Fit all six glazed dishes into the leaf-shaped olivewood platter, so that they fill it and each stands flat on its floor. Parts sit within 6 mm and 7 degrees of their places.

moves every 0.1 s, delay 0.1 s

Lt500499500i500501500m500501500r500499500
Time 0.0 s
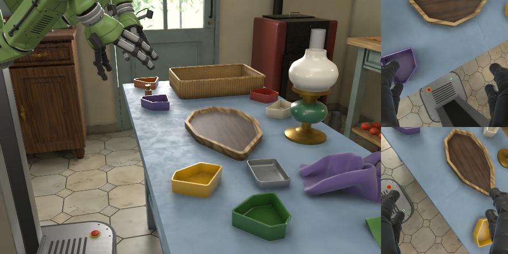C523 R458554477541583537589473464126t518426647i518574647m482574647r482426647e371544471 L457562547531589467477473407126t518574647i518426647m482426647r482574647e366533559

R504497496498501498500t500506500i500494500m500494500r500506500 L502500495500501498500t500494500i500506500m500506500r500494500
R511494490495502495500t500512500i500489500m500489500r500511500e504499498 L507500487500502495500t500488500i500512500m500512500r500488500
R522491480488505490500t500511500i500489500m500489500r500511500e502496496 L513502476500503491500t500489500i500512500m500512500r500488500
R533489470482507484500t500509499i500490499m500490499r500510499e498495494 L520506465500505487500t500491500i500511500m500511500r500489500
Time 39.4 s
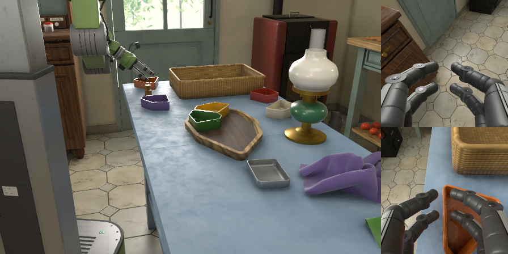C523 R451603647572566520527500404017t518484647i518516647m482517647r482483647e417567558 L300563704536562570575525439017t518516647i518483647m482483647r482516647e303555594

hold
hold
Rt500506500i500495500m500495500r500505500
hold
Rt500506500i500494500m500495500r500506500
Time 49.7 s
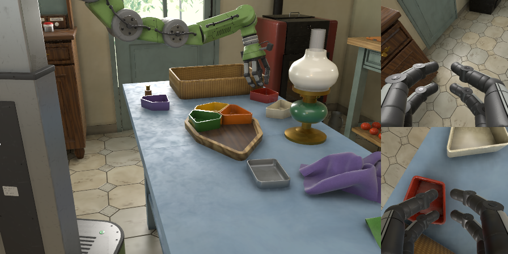C523 R566594582524594477432499427017t518483647i518516646m482517646r482484647e483543562 L301563704536562570575525439017t518516647i518483647m482483647r482516647e303556594

hold
hold
R499506499500500499500
R499513499500501499500
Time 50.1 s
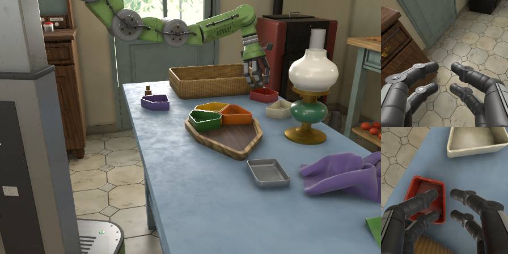C523 R567594582524594477432499427017t518483647i518516646m482517646r482484647e483543562 L301563704536562570575525439017t518516647i518483647m482483647r482516647e303556594

R499518500500501499500
R499519500
R499518499
R499516499
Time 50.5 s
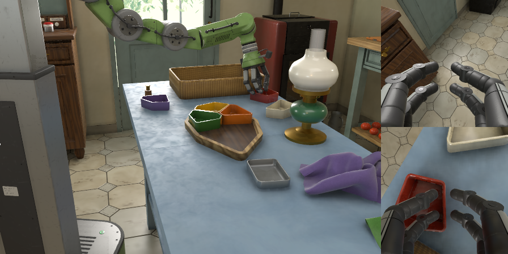C523 R566602582525594476431500427017t518483647i518516646m482517646r482484647e482546562 L301563704536562570575525439017t518516647i518483647m482483647r482516647e303556594

R499513499
R499509499
R498504499
hold
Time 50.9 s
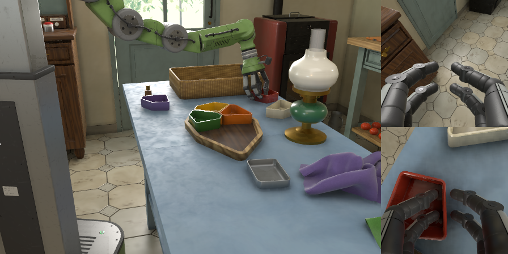C523 R567607582525594476431500427017t518483647i518516646m482517646r482484646e482547562 L300563704536562570575525439017t518516647i518483647m482483647r482516647e303556594

hold
Rr500499500
Rt500503500i500498500m500498500r500502500
Rt500505500i500495500m500496500r500504500
R499501499t500505500m500496500
Rt500505500i500495500m500496500r500504500
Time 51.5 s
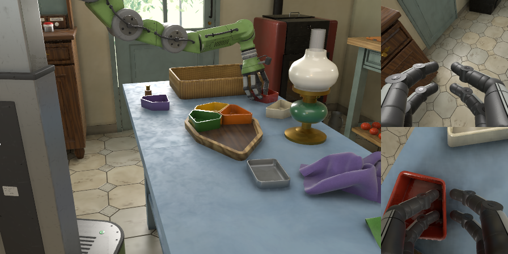C523 R567607582525594477431500427013t518486647i518515647m482515646r482485646e482548562 L300563704536562570575525439017t518516647i518483647m482483647r482516647e303556594

Rt500505500i500495500m500496500r500504500
Rt500505500i500495500m500496500r500504500
Rt500505500i500495500m500495500r500504500
Rt500500499i500500499m500495500r500504500
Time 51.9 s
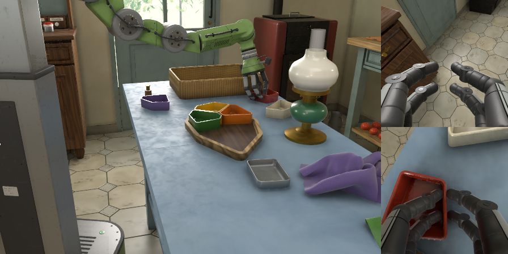C523 R567607582525594477431500427002t518492647i518510647m482511646r482489646e482547562 L300563704536562570575525439017t518516647i518483647m482483647r482516647e303556594

R498500499t500500499m500500501r500504500
R498496499t500508497i500490496m500493497r500506498
R499490499t500519491i500474487m500477487r500521488
R500480499t500528484i500462476m500464475r500534477
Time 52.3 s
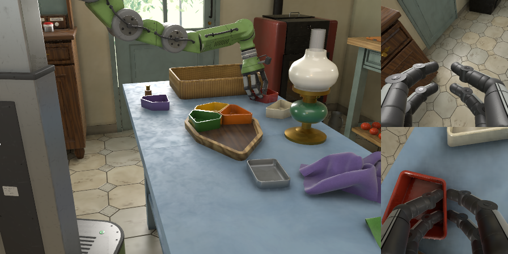C523 R566606582525594476431500427000t518493647i518509646m482509647r482492646e482548562 L301563704536562570575525439017t518516647i518483647m482483647r482516647e303556594

R499472499t500530480i500459471m500461471r500537473
R498465500i500461472m500463473
R497461501500499500500
R493454506500496500500
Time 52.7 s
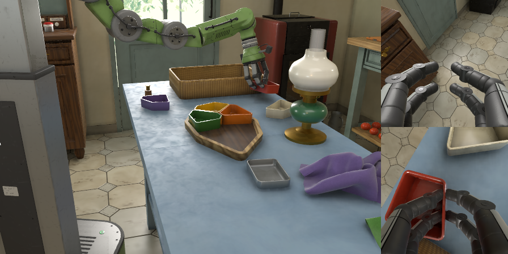C523 R566594582525594477431500427000t518494647i518507646m482507645r482493645e482545562 L301563704536562570575525439017t518516647i518483647m482483647r482516647e303556594

R488448513501493500500
R481447521501488500500
R474450527501484500500
R468455532501481499500
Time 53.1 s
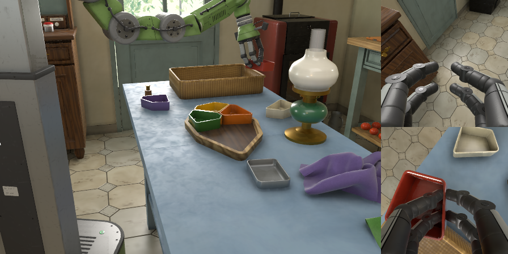C523 R561574589529594481442501418000t518494647i518507646m482507645r482493645e480539564 L301563704536562570575525439017t518516647i518483647m482483647r482516647e303556594

R464460534501478499500
R460466536501476500500
R457471537501475501500
R455475537501473501500
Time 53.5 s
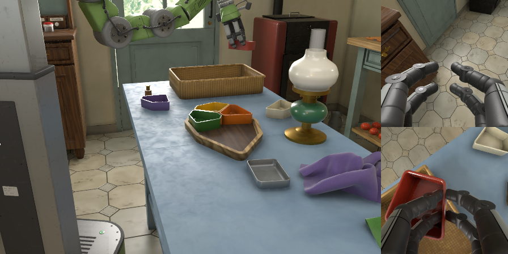C523 R545558605534594494472504404000t518494647i518507646m482507645r482493645e470536567 L300563704536562570575525439017t518516647i518483647m482483647r482516647e303556594

R452479536502472500500
R450484535502472500500
R447488534502471501500
R446493533502471502500
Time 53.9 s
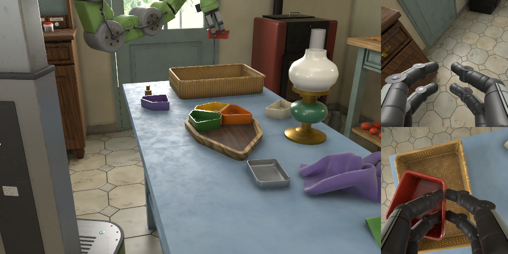C523 R525550620534594510512506401000t518494647i518507646m482507645r482493645e460534568 L300563704536562570575525439017t518516647i518483647m482483647r482516647e303556594

R445497530502471502500
R443501528502470502500
R443505526502471502500
R443510524502471502500
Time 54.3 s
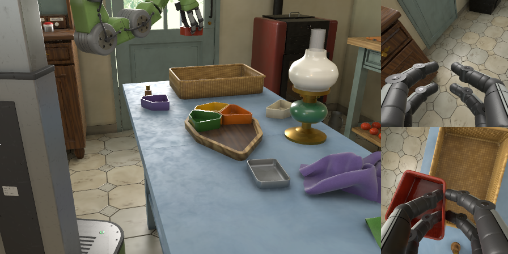C523 R501550634525594525552508415000t518494647i518507646m482507645r482493645e449536568 L300563704536562570575525439017t518516647i518483647m482483647r482516647e303556594

R443514521502472502500
R443520518502473502500
R445525516502474502500
R449532513501475503500
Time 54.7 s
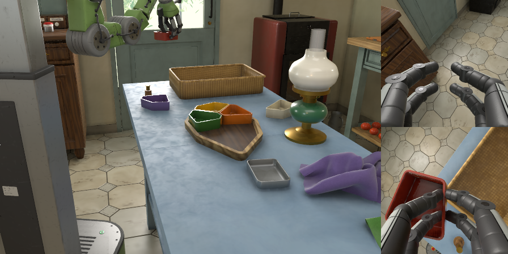C523 R477557643512593534581511443000t518494647i518507646m482507645r482493645e441542566 L300563704536562570575525439017t518516647i518483647m482483647r482516647e303556594

R453539511501478503500
R461545508501482502500
R470548505501486501500
R480541502501491501500
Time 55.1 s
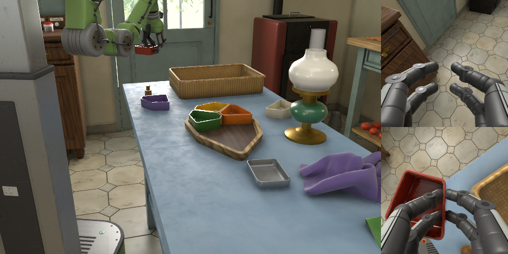C523 R458574647499593536594513469000t518494647i518507646m482507645r482493645e434552563 L300563704536562570575525439017t518516647i518483647m482483647r482516647e303556594

R489529500501495502500
R496515499
hold
R500500499500500500500i500462473m500464474r500537472
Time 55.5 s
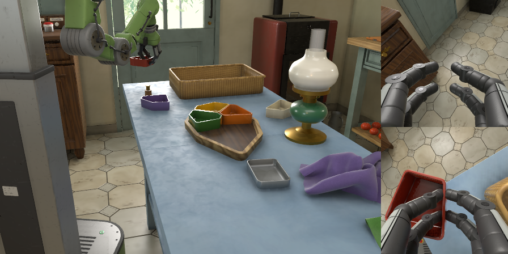C523 R453585648495593537596515475000t518494647i518507646m482507645r482493645e432559559 L300563704536562570575525439017t518516647i518483647m482483647r482516647e303556594

hold
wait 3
R501499499
R502499499
hold
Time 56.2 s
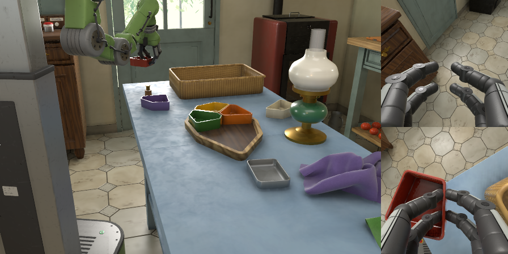C523 R454585648496593536596514475000t518494647i518507646m482507645r482493645e432559559 L300563704536562570575525439017t518516647i518483647m482483647r482516647e303556594

hold
hold
B497500499
B488499494
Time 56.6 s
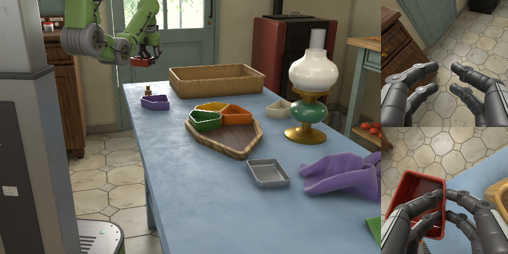C523 R454585648496593536596514475000t518494647i518507646m482507645r482493645e432559560 L300563704536562570575525439017t518516647i518483647m482483647r482516647e303556594

B476499488
B463499482
B452499477
B443498473
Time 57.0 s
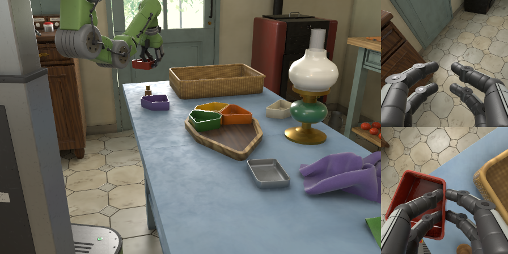C523 R458585633497593536595514471000t518494646i518507646m482507645r482493645e432559548 L307564695539562568573525436017t518516647i518483647m482483647r482516647e305556586

B438498471
B436499469
B437499469
B440499471
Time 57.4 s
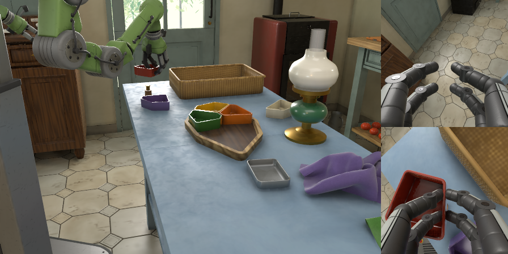C523 R465585597500593537592515463000t518494646i518507646m482507645r482493645e432559517 L320563673545562565567525430017t518516647i518483647m482483647r482516647e308556566

B445498474
B454498477
B465499483
B477500489
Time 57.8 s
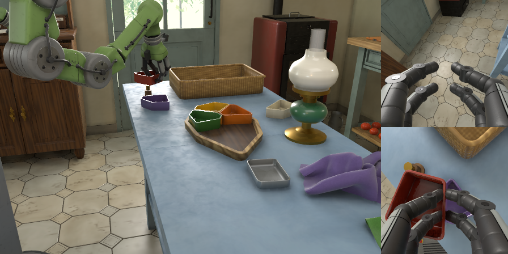C523 R468585568503593537589515456000t518494647i518507646m482507645r482493645e429559489 L329563653549562561561525425017t518516647i518483647m482483647r482516647e310555548

B489499495
B495494496
B493486492
B486475486
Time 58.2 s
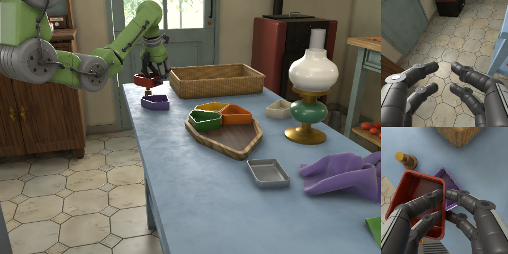C523 R470585562504593536588514454000t518494647i518507646m482507645r482493645e429559481 L332564650551562560560525424017t518516647i518483647m482483647r482516647e311555542

Rt500530480i500462474m500464475 B479464481
B473455476
B469450472
B467446470
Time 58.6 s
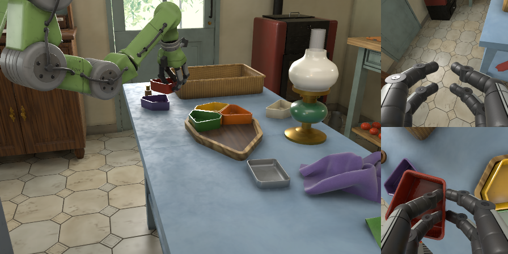C523 R489585539506593536585514449000t518494646i518507646m482507645r482493645e440559464 L357563636554562557555525420017t518516647i518483647m482483647r482516647e326556532

B466445469
B467447470
B469450472
B474456476
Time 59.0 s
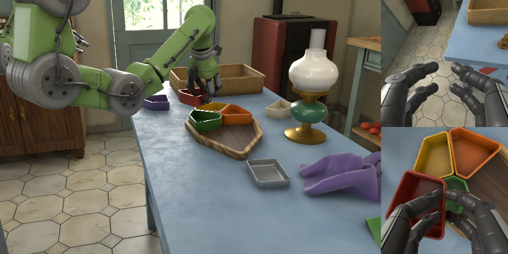C523 R513585506509593535580514442000t518494646i518507646m482507645r482493645e458559435 L391563614559562552548525416017t518516647i518483647m482483647r482516647e350556513

B478463479
B484473484
B490484491
hold
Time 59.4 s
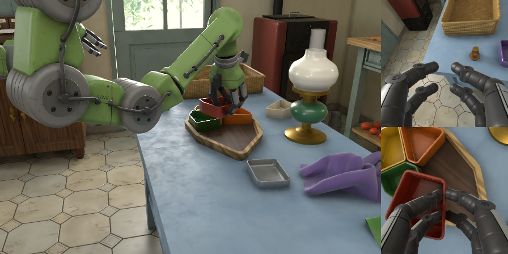C523 R527585483511593535576515437000t518494646i518507646m482507645r482493645e468559414 L411563598562562549543526413017t518516647i518483647m482483647r482516647e366556499

hold
hold
hold
hold
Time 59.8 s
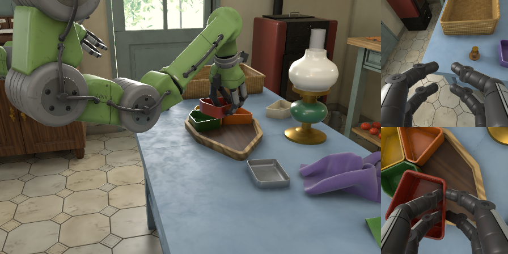C523 R526585484511593535577514437000t518494646i518507646m482507645r482493645e469559413 L410564599562562548543525413017t518516647i518483647m482483647r482516647e367555498

hold
hold
hold
hold
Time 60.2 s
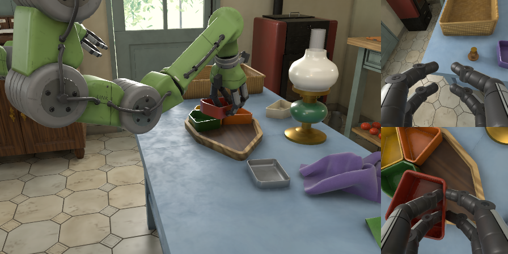C523 R527585483511593535576514437000t518494646i518507646m482507645r482493645e469559412 L411563598562562548543525413017t518516647i518483647m482483647r482516647e367556497

R498507503501499500500
R496515505502499499500
R497518503502499499500
R499518500
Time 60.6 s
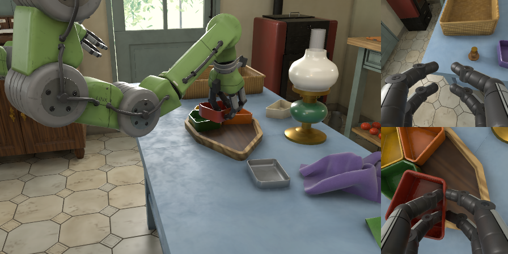C523 R525590485512592536577515438000t518494647i518507646m482507645r482493645e468561412 L410563599562562548543525413017t518516647i518483647m482483647r482516647e367556498

R500515499
R500511499
R500510499
R500512499i500462475m500464476r500538472
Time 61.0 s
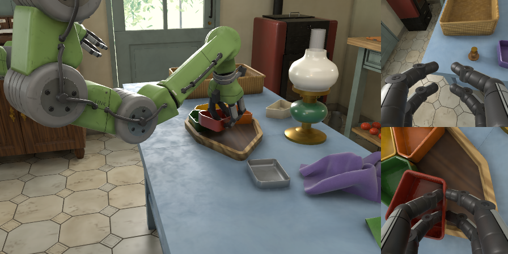C523 R526596485512592537578515439000t518494646i518507646m482507645r482493645e467564411 L410563598562562548543525413017t518516647i518483647m482483647r482516647e367556498

R499513499
R499511499
R498510498
R497508498
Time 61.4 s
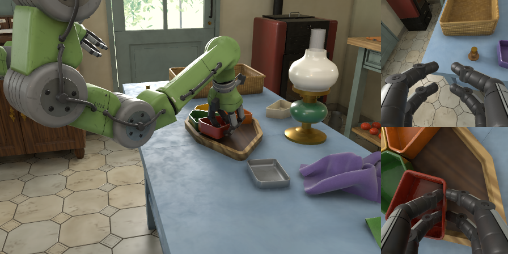C523 R525601485512592537577515439000t518494646i518507646m482507645r482493645e466566410 L410563598562562548543525413017t518516647i518483647m482483647r482516647e367556498

R497506499
R497505499
hold
hold
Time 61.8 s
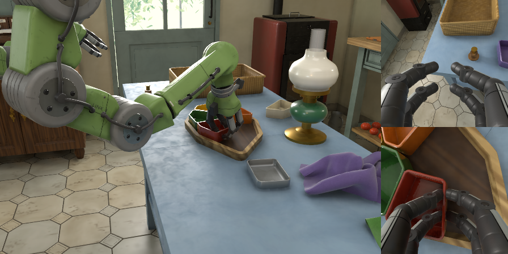C523 R524604485512592537577515438000t518494646i518507646m482507645r482493645e465567409 L410563598562562548543525413017t518516647i518483647m482483647r482516647e367556498

hold
Rt500516492i500479490m500480490r500521488 L508500492502500504500
Rt500500501i500499500m500499500r500501500 L518502483506499508500
R500501499t500499500i500501500m500501500r500499500 L531508471512496514500
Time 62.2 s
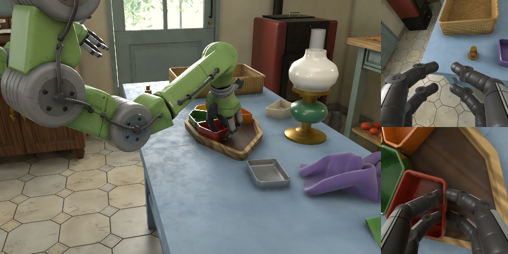C523 R524604485512592537577515438000t519493647i518508646m482507646r482492646e465567409 L413564597559563550542529414017t518516647i518483647m482483647r482516647e368556497

Rt500499500i500501500m500501500r500499500 L540514463518495518500
Rt500499499i500501499m500501499r500499499 L544518458519496517500
Rt500498499i500502499m500502499r500498499 L544521458515499512500
Rt500492499i500508500m500508500r500492500 L541522461503506503500
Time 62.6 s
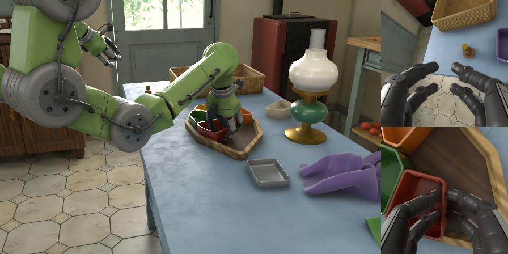C523 R524604485512592537577515438003t519491647i518510646m482509646r482490646e465567409 L429570582542561568537557426017t518516647i518483647m482483647r482516647e376567479

R499499500t500491499i500507500r500491500 L538523465490513496500
R499494500t500494500m500505501r500490501 L533522470479517491500
R499488500t500499500r500497501 L529520474472519488500
R501480499r500502501 L526519477470519487500
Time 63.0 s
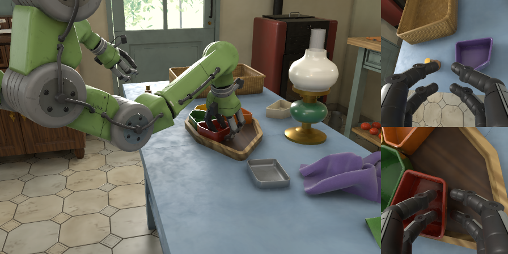C523 R524603485512592537577515439018t518482646i518516646m482516646r482480646e465567409 L446580567557567547525541412017t518517647i518483647m482483647r482516647e378570473

R503474497500501499500 L524519479472519487500
R513470490501505495500 L518516483478515490500
R524470482502508491500 L512512488485510493500
R535473474504511487500 L506505493492505496500
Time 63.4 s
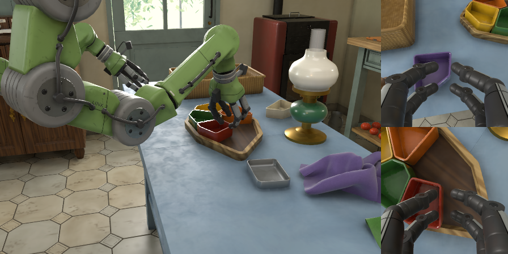C523 R529592483518591537575512435018t518483646i518517646m482516646r482483647e466564409 L456588558574567508506505400017t518516647i518483647m482483647r482516647e380565483

R543477469505513484500 L501501497
R547481466507514482500
R548484466508514481500
R548488467508514481500
